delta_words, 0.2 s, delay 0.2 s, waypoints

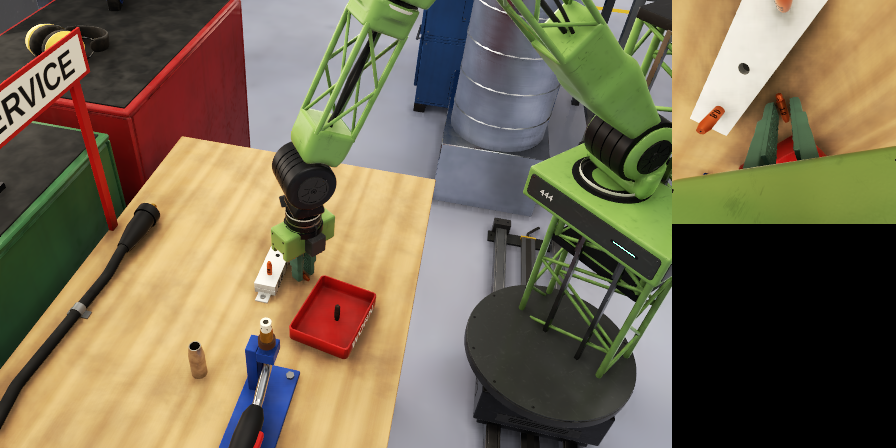R -29 841 794, 0 100 0, 76 0 65, 17. Camera 841, 3 66 75, 100 -4 0

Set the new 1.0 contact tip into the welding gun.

R down 3 tipaway 0
